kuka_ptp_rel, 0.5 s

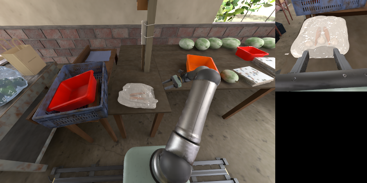R joints 33 55 5 74 47 97 43, 579 -113 96, -7 91 -41, 100 7 0, 57. Torso joints 529. Base. Camera 12 147 651, 67 -3 -74, -4 -100 0

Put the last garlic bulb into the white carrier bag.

END
